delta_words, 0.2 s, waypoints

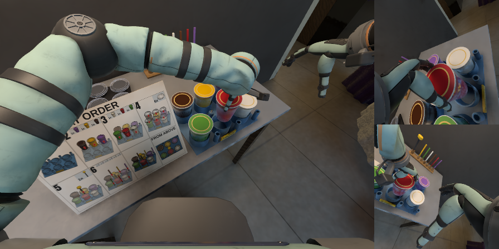R 287 256 310, 0 100 0, -25 0 97, 81, tips 9 -24 96, 19 102 98, 3 101 103. L 146 396 370, 0 100 0, -23 0 -97, 81, tips 6 8 103, 20 -87 102, 3 -87 105. Base. Head 0 52. Camera 583, 0 83 55, 100 0 0

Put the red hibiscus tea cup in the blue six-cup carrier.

R right 0t500500500m500500500 L left 1 down 16 cw 1 close 13t500480502i498518502m500514500 B500500500
